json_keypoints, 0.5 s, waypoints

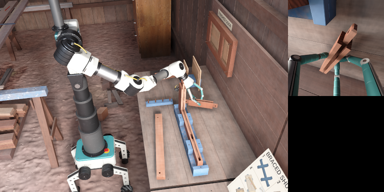R 777 -71 805, 51 -23 -83, 41 91 0, 16, tips 0 -29 198, 5 6 197, -3 6 197. Base. Camera 319 -1431 1972, 5 78 -62, 99 -10 -5
{"arm": {"points": [715.7, -43.9, 904.3, 769.9, -87.8, 805.0, 784.6, -55.1, 805.0], "thumb": [0.0, -29.1, 198.2], "index": [4.8, 5.5, 196.6], "middle": [-3.3, 5.6, 196.7]}, "base": [0.0, 0.0, 0.000]}

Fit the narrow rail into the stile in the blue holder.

{"arm": {"points": [709.6, -64.1, 1038.6, 763.4, -108.9, 939.4, 778.8, -74.6, 939.3], "thumb": [0.0, 1.6, 188.3], "index": [-12.1, -17.8, 184.6], "middle": [12.2, -19.2, 185.2]}, "base": [0.1, 0.1, 0.000]}
